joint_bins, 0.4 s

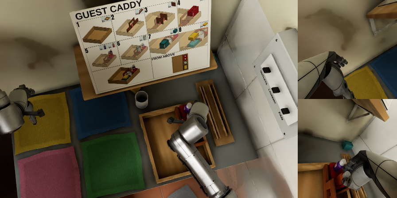R joints -13 66 5 115 33 -77 65, 471 -639 978, 0 0 -100, 71 -70 0, 15, tips 16 35 134, 25 66 135, 7 66 136, -11 61 131. L joints 112 28 -108 81 -99 54 -96, 673 -53 1100, 0 0 -100, -100 0 0, 104, tips 9 10 133, 25 -112 135, 6 -113 135, -11 -113 131. Torso joints 809. Base. Camera 229 -355 2083, 32 -12 -94, -32 -95 1

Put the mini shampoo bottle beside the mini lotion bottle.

128 128 128 128 128 128 128 51 129 118 130 129 135 129 128 135 130 128 131 128 128 128 128 128 128 128 128 255 128 128 128 128 128 128 128 128 128 128 128 128 128 128 128 128
